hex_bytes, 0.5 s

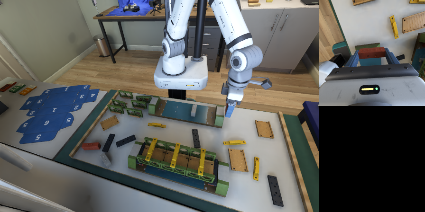R 247 480 430, 0 100 0, -35 0 -94, 73. Camera 599, -7 72 70, 100 10 0

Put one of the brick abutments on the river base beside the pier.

55271E9B17F67FD76B696
